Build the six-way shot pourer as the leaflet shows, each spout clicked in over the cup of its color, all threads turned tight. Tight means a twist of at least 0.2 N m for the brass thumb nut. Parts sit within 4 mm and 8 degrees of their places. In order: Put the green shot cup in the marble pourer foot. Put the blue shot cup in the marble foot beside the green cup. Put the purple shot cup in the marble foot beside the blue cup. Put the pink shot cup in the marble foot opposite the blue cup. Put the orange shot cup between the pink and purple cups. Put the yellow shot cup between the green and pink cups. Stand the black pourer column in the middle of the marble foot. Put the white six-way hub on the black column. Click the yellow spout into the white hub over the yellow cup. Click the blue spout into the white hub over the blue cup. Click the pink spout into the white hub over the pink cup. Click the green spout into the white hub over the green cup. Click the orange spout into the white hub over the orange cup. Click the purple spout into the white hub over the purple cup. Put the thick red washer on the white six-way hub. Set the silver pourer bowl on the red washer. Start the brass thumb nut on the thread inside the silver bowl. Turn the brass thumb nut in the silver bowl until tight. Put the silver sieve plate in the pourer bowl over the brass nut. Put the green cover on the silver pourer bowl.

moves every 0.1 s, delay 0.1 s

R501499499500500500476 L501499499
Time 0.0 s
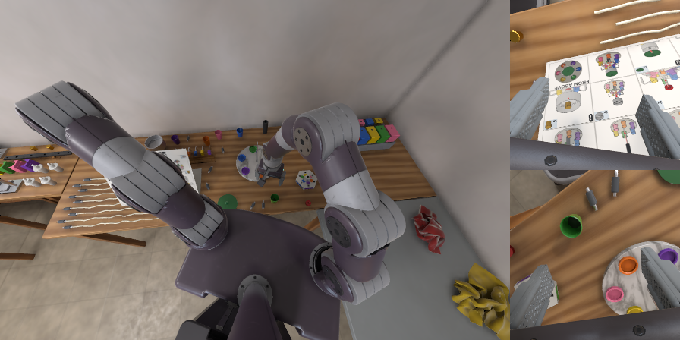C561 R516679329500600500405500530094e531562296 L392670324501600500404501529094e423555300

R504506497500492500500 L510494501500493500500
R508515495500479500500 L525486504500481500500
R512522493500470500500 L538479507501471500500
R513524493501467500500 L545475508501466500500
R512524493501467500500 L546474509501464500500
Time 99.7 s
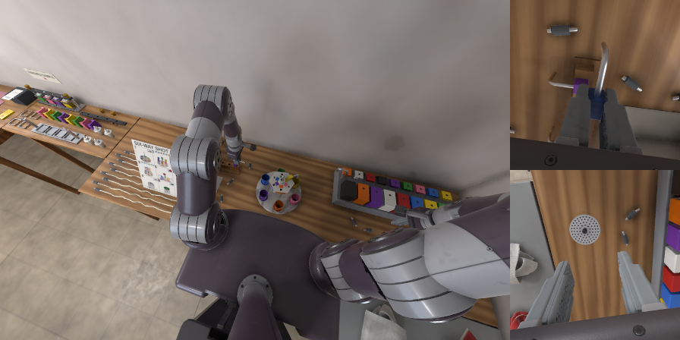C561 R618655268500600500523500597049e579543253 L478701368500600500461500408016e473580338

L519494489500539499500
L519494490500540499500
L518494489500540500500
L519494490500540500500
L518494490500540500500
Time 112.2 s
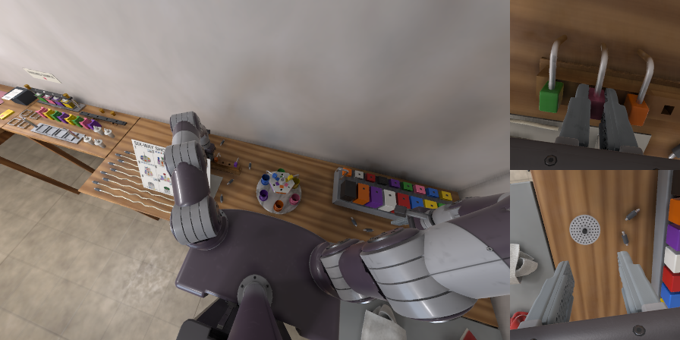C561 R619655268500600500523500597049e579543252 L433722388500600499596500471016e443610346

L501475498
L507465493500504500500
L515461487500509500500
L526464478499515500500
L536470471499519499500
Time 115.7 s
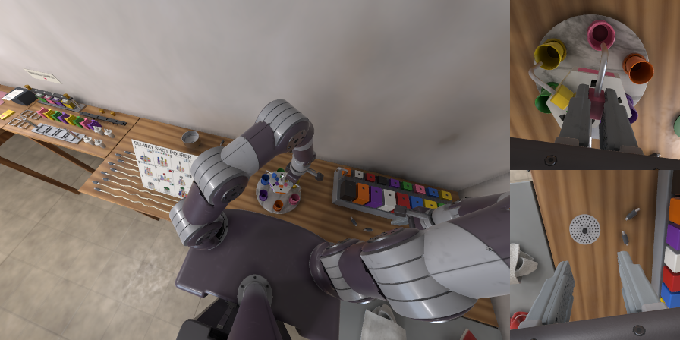C561 R618655268499600500523500597049e578543253 L543688329499600499438499422016e513570308

hold
hold
hold
L498504499
L498509499
L498512500501500501500
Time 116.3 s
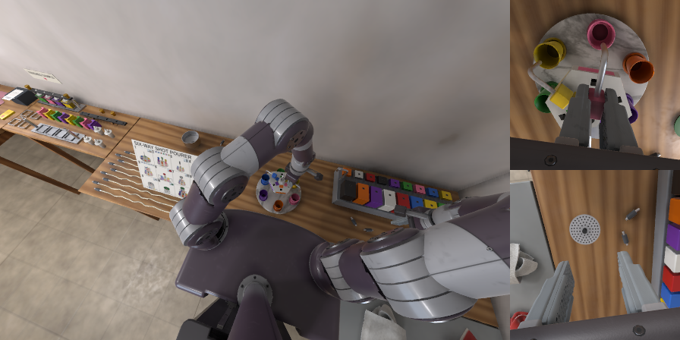C561 R618655268499600500523500597049e578543253 L542688329499600499438499422016e513571309

L499510500502500502500
L500510499503500503500
L500510498503500503500
L499510499503500502500
L498511499502500502500
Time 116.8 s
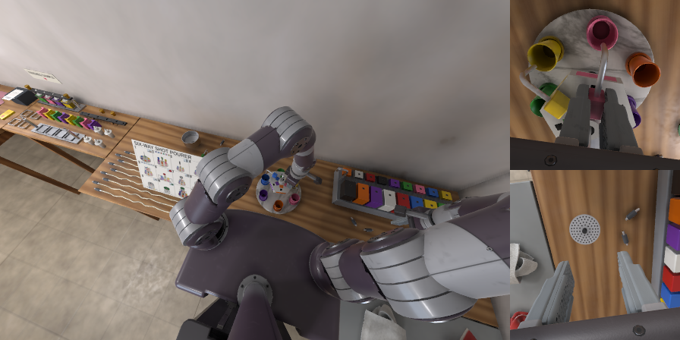C561 R618655268500600500523500597049e578543253 L543694329495600503438499422016e517576309

L497512500502500503500
L497514500
L497512500
L497508500501500502500
hold
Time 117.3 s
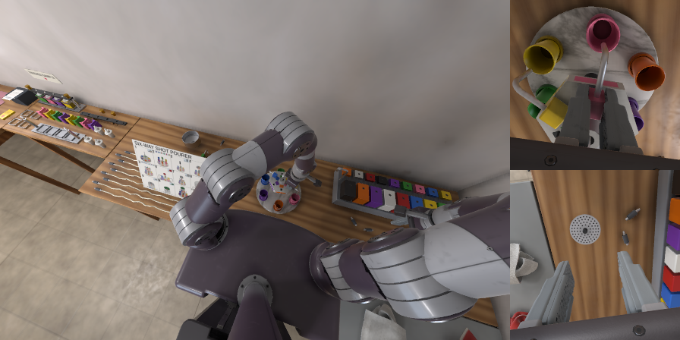C561 R619655268500600500523500597049e579543254 L543698329494600505438500422016e519579309

hold
L497509500501500502500
L497511500502500503500
L497512500
L497513500
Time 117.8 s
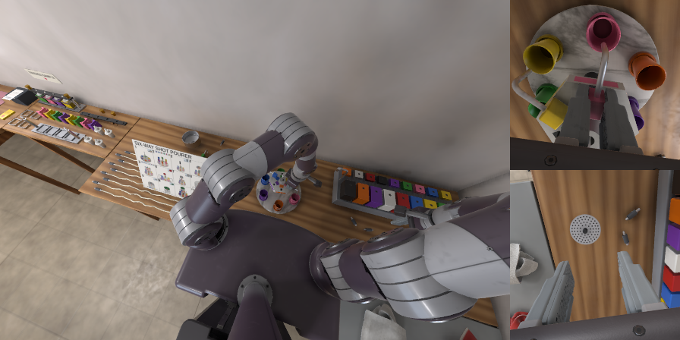C561 R619655268500600500523500597049e579543254 L543698329492599506437500422016e519580309

L497512500501500502500
hold
hold
L497505499
L497501499499499500516
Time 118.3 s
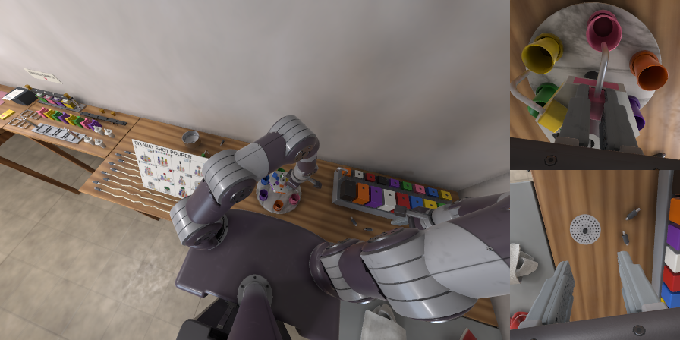C561 R619655268500600500523500597049e579543254 L543699329490599508437500422016e520581308

hold
L499500500
hold
hold
hold
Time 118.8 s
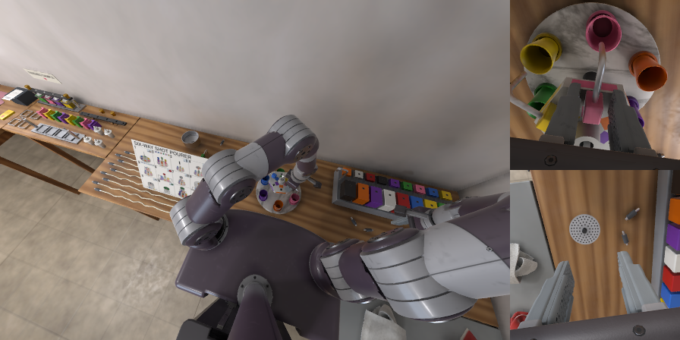C561 R618655268499600500523500597049e578543253 L542699329490599506438499421032e519580308

hold
L499488499
L497477500
L488471507500496499500
L477475514499490498503
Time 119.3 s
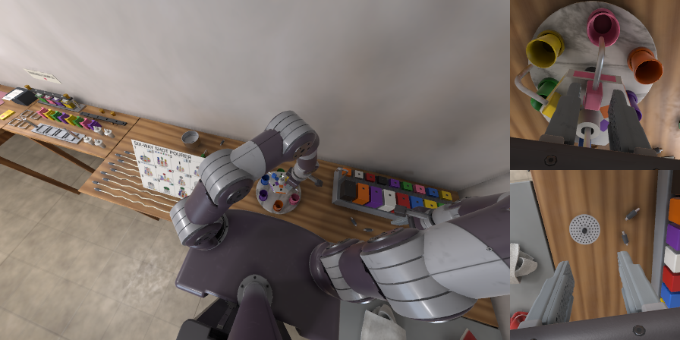C561 R618655268499600500523500597049e578543253 L541693329490599507438499421032e518577307

L467486523498484497500
L459499530497480496500
L455506533497478495500
L455507533498478495500
L455507532499478496500
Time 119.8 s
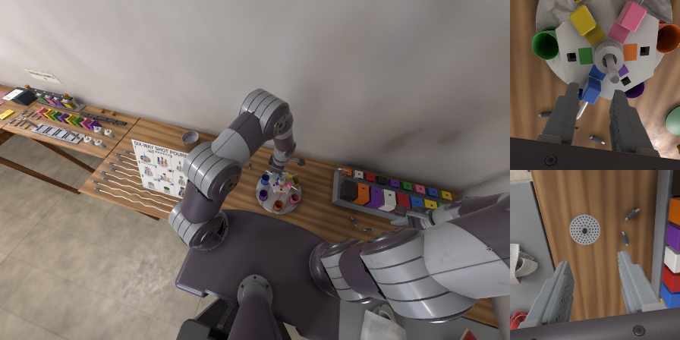C561 R618655268499600500523500597049e578543253 L524690343497600500466499406035e504571317

L454507533500478498500
L453507533501478500500
L454507534501477500500
L454507533501477500500
L454507534501478501500
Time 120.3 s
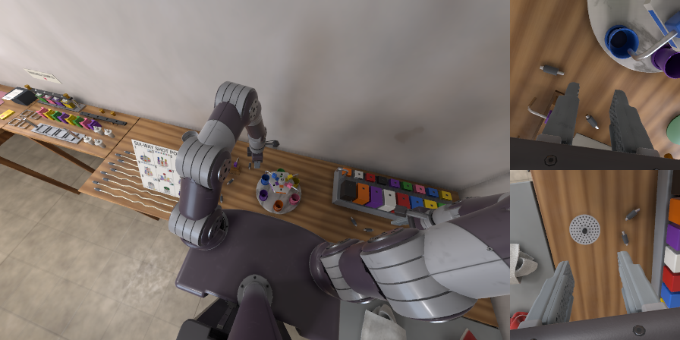C561 R618655268499600500523500597049e578543253 L501694361501600499507499400035e489574330

L453506533501478501500
L452506532500478501500
L451506530501478501500
L450506528501478501500
L449505524501478501500
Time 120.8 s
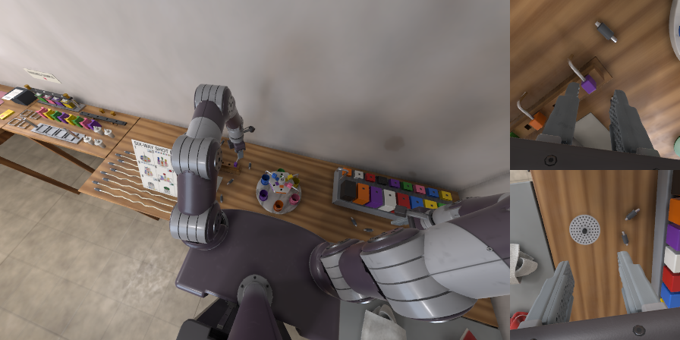C561 R618655268499600500523500597049e579543253 L477697378500600499545499411035e473581339

L448504522501477501500
L446504518501477501500
L445503514501478500500
L443503510500478500500
L443503506500478501500
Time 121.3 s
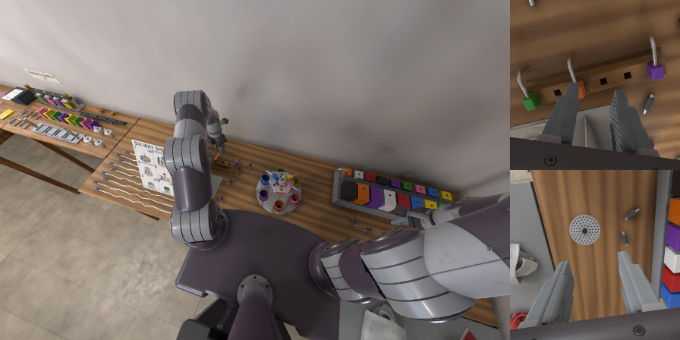C561 R618655268499600500523500597049e579543252 L450699388501600499577499436035e455588343

L445505503500478501500
L449507503501479501500
L460514502501482501500
L472517501500486501500
L486512500500492501500
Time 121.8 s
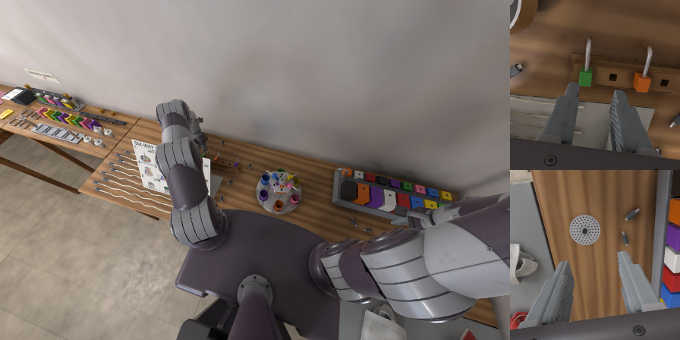C561 R619655268500600500523500597049e579543253 L425704391501600499594499467035e440597344

L495504500
hold
hold
L501499499
hold
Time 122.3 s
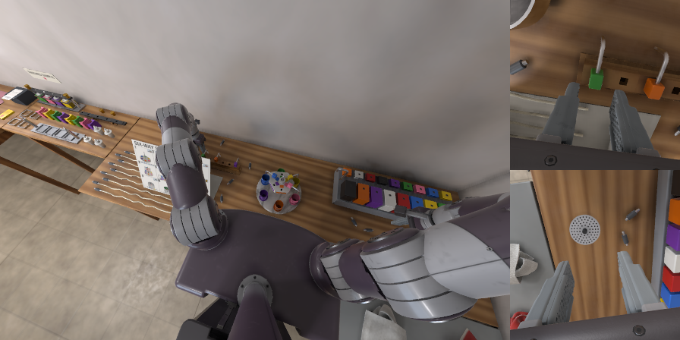C561 R619655268500600500523500597049e579543253 L423707391500600499596499471035e438600344

L501499499
L502499499
hold
hold
hold
L499512499
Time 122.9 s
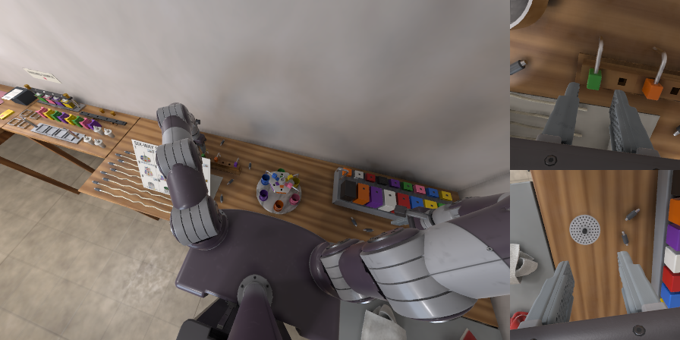C561 R619655268500600500523500597049e579543253 L423707391500600499596499471035e438600344

L499525499
L500530499
L500526499
L500521499
L500515499
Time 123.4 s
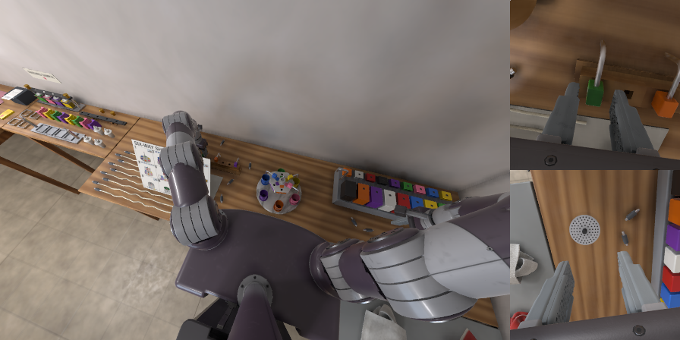C561 R619655268500600500523500597049e579543252 L423718391501600499596499471035e438610345

L500508499
hold
hold
L500499499500500500465
hold
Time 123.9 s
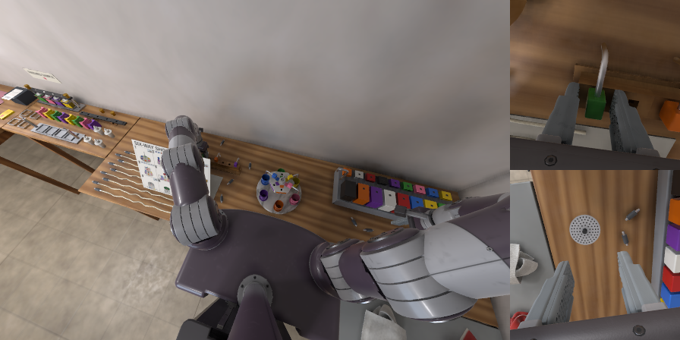C561 R619655268500600500523500597049e579543253 L423722391500600499596499471035e438615345

hold
hold
hold
hold
L503489498
L507478496500501500500
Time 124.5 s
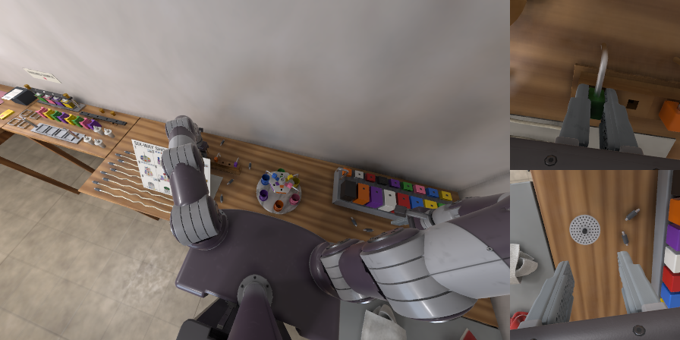C561 R619655268500600500523500597049e579543253 L423722391500600499596499471016e438615345

L514473494500508500500
L521475491500516500500
L522481491500526500500
L519487492499533500500
L517492492499537500500
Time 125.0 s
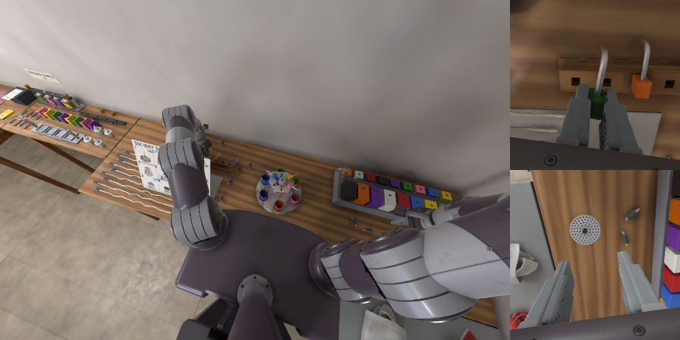C561 R619655268500600500523500597049e579543253 L431711388500600500587500451016e442601344

L517493493499538499500
L518494492499538499500
L518494492500537500500
L518495492500537500500
L519495492500538500500
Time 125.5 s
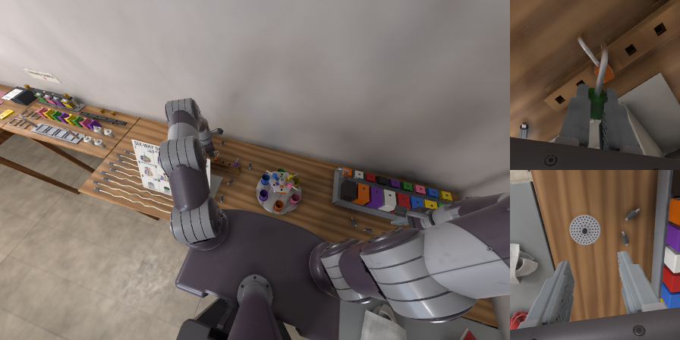C561 R619655268500600500523500597049e579543252 L440708384500600499537499407016e447594344

L519496492500538500500
L519496492500538500500
L518496492499538500500
L518497492499538499500
L518498492500537499500
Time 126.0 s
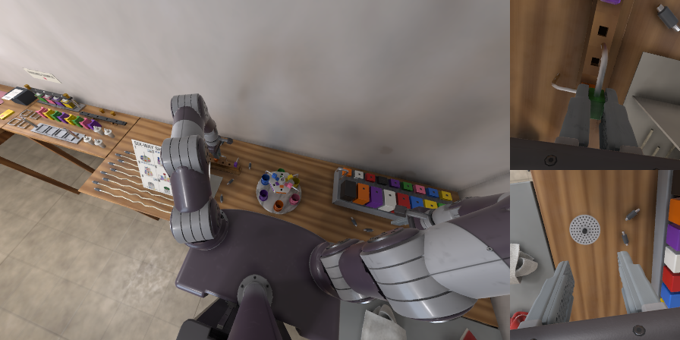C561 R619655268500600500523500597049e579543253 L449706380500600500469499405016e453590343

L518498492500537500500
L518497492500538500500
L519498492500538500500
L518498492500538500500
Re500501500 L518498492499537500500e512494502
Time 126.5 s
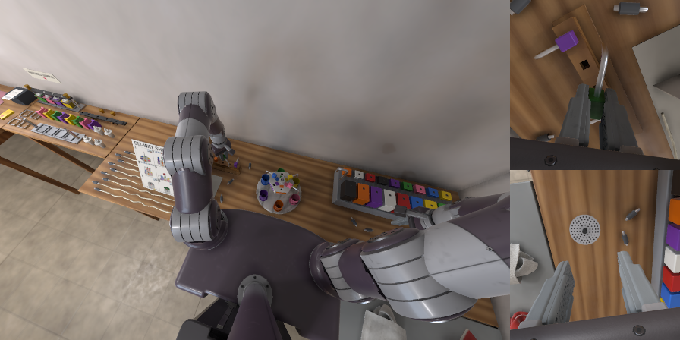C561 R619655268500600500523500597049e579543253 L459705377500600500416500446016e459587342

L518497492500538500500
L517498492500535500500
L511498495500523500500
hold
hold
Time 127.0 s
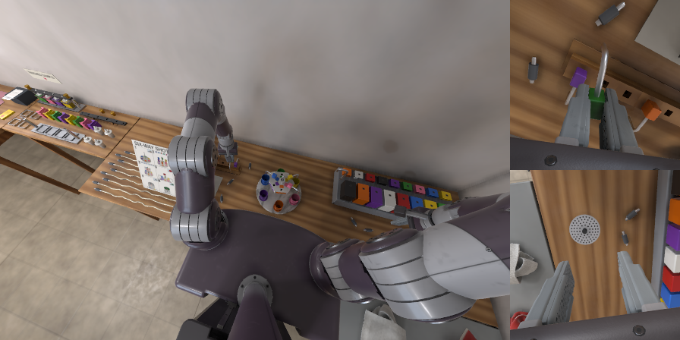C561 R618656268500600500523500597049e578543253 L467705373499600500400500504016e465585342

hold
hold
hold
L499499499
hold
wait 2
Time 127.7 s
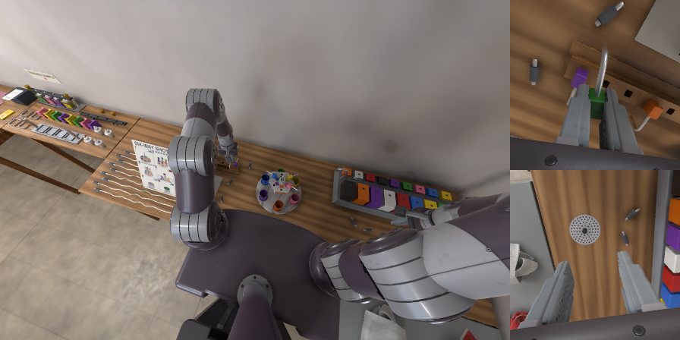C561 R618656268500600500523500597049e578543253 L467705373500600499400500505016e465585342

B499501496
B498505484
B497510466
B496514450
B494517439
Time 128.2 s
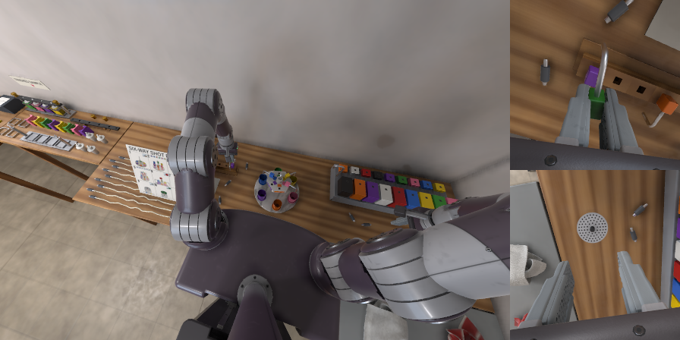C561 R618656268499600500523500597049e578543254 L467705373500600499400500505016e463585341

B494519433
B494519432
B495517439
L500500500 B495514450
B497510467
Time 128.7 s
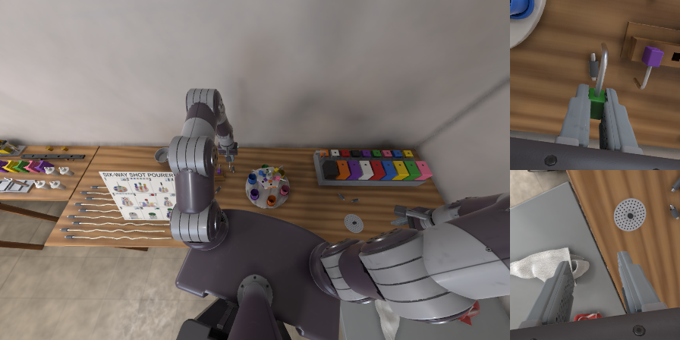C561 R619655268500600500523500597049e580543254 L467705373500600499400500505016e465585341

B498505484
hold
hold
hold
hold
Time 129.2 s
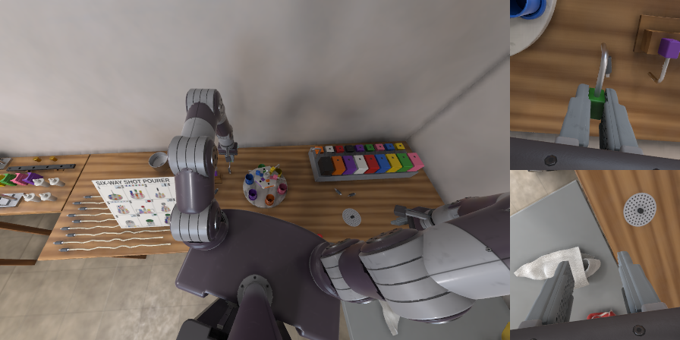C561 R619656268500600500523500597049e578543253 L467705373500600499400500505016e465585342

hold
L508495496500516500500
L517492493500532500500
L522489491500540500500
L522489490500540500500
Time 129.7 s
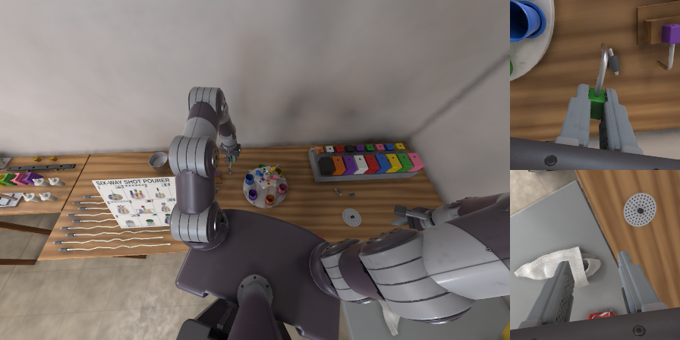C561 R619655268500600500523500597049e579543252 L472703371500600500406500534016e468583341

L522489491500540500500
L521490491499539500500
L521490492499539500500
L521490491500540499500
L521490491500540499500
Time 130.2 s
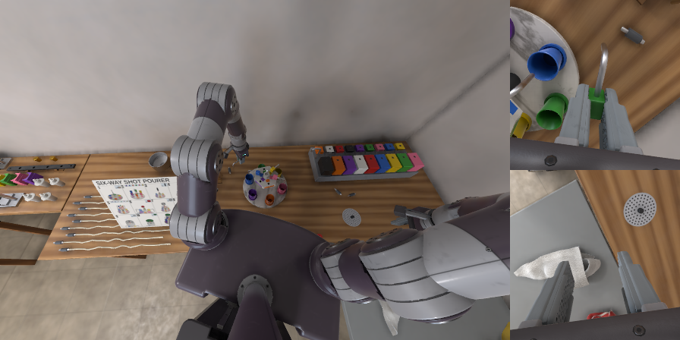C561 R619656268500600500523500597049e578543253 L483698367499600500452500588016e475578337

L521490491499539500500
L522490491500540500500
L521491491500539500500
L521491491500539500500
L521490491499540500500
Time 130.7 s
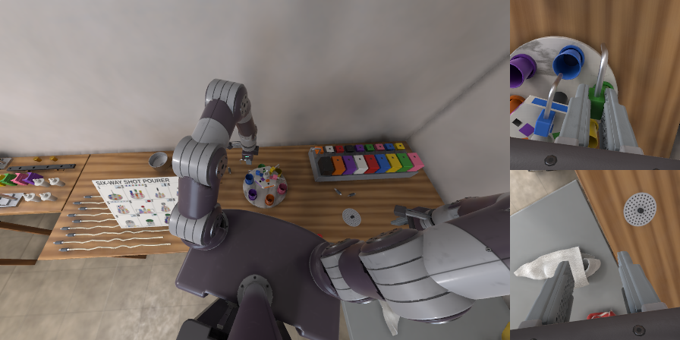C561 R618656268500600500523500597049e578543253 L494693362499600500522500598016e483574333

L521490491499540500500
L521491492500539499500
L522492492500539499500
L521492491500539500500
L521495491500540500500
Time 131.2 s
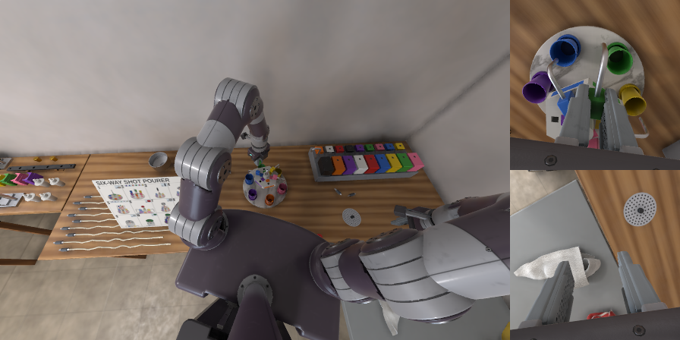C561 R618656268500600500523500597049e578543253 L506689358499600499581501558016e489571328

L519498492500537499500
L512499495500523499500
L504499498500509500500
hold
hold
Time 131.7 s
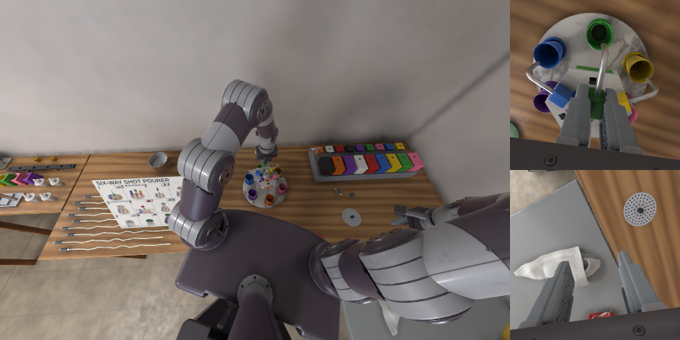C561 R618656268499600500523500597049e578543253 L513688355499600499598501519016e494570325

hold
hold
L498504499
L497509500
L497511501499500499500
L498510500498500499500
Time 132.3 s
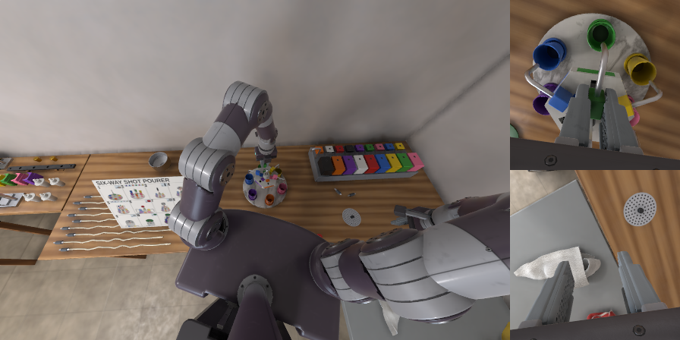C561 R618656268499600500523500597049e578543253 L512691356499600499598501519016e494572326

L499510500496500499500
L500510500496500499500
L500510500497500499500
L499511498497500499500
L499512498497499499500
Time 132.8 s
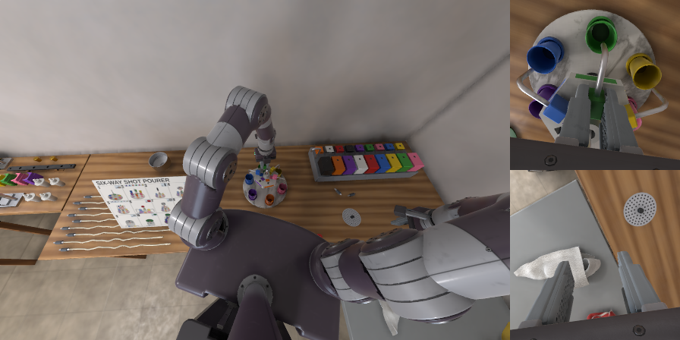C561 R618656268499600500523500597049e578543253 L512696356501600494598501519016e495577330

L499513498496500499500
L499511498
hold
hold
hold
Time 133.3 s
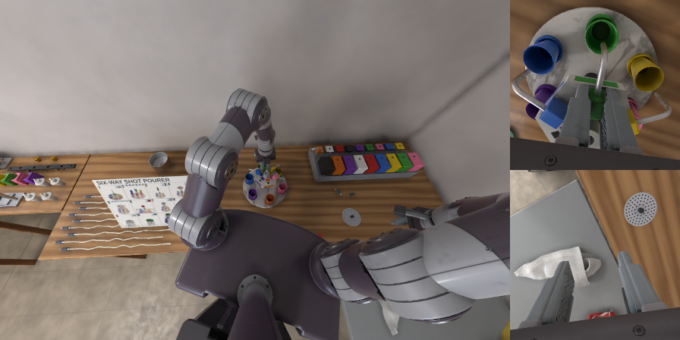C561 R618656268499600500523500597049e578543253 L513698357501600492598500520016e495580332

L498508498497501500500
L498510498
L498512498496501499500
L498512498
L498512498
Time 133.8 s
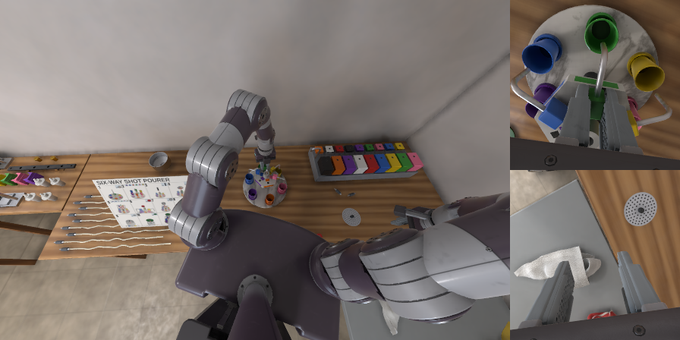C561 R618656268500600500523500597049e578543254 L513699357502599489598500520016e495581333

hold
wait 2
L498505498
L498501498498501500516
hold
hold
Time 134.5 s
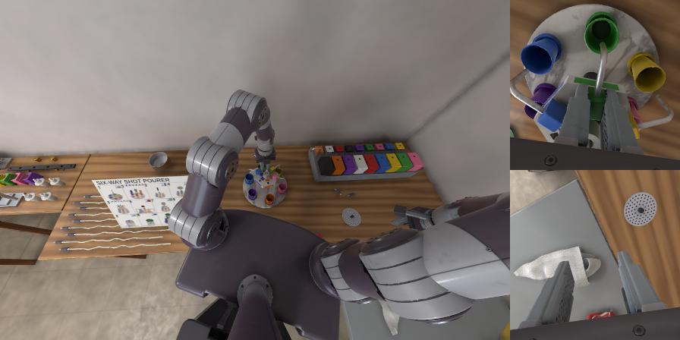C561 R618656268499600500523500597049e578543253 L513699356502599489598501520030e494581333

L499498499
hold
hold
hold
hold
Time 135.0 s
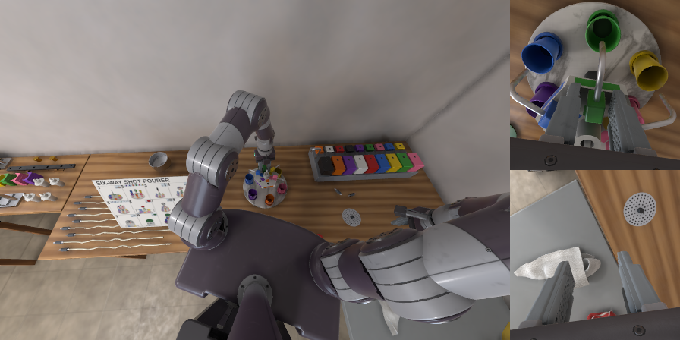C561 R618656268499600500523500597049e578543253 L513699356502599487598501519032e494582333

L499488500
L498477499501498500500
L493472499501491500500
L487475499501481500500
L482483500501471501500
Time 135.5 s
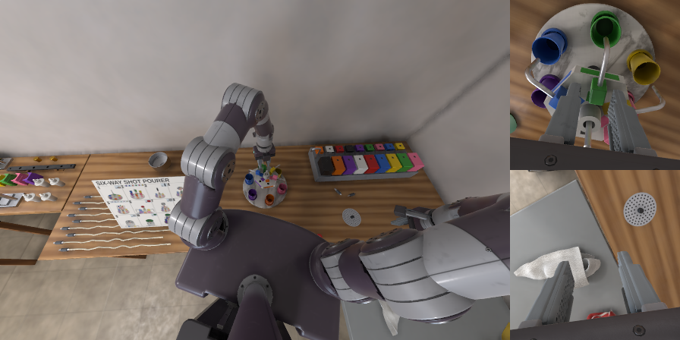C561 R618656268499600500523500597049e578543253 L511691356503599489596500528032e492575330

L479492501501464501503
L477498501502461501500
L476501501502460502500
L477502501501461502500
L477503500501461502500
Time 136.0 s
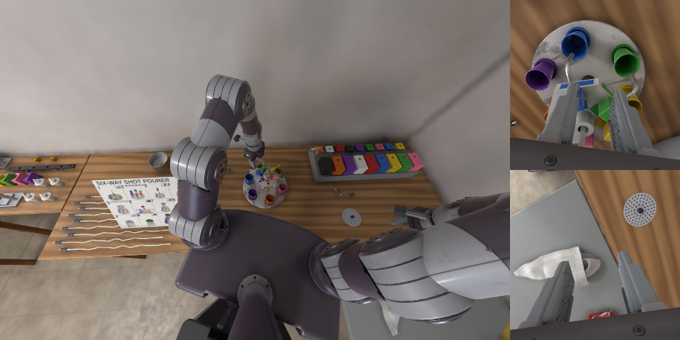C561 R618656268499600500523500597049e578543253 L500688357506600495558501581035e485569329

L477505500501460502500
L478506501500460502500
L478507500500461501500
L478507500500461501500
L478508500500460502500
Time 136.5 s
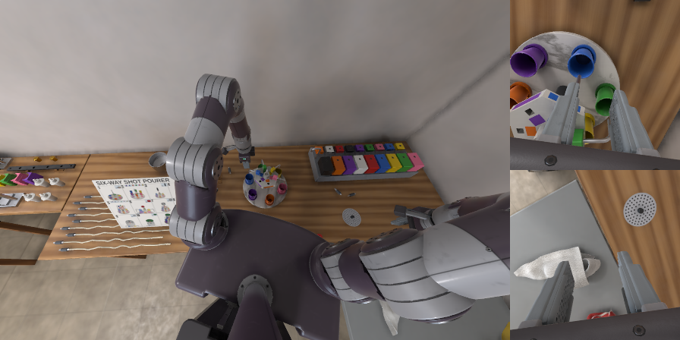C561 R618656268499600500523500597049e578543253 L489691358505600499490501599035e479569330

L479509500500460502500
L479510500500460501500
L479510500500460500500
L480510500501461499500
L480510500501460499500
